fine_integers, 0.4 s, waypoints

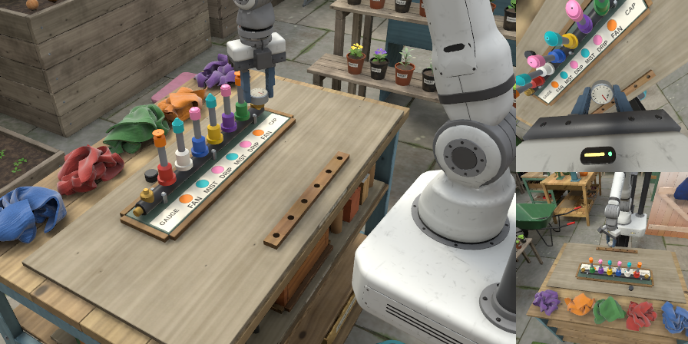R 522 -15 212, 0 0 -100, -51 -86 0, 40. Base. Camera -104 746 752, 51 -61 -61, -78 -62 -4
52248,-1481,21213,30286,-8251,-18,4034,0,0,0

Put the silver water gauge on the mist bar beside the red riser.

57735,13584,25352,30323,-8279,-24,3037,-5,0,-3
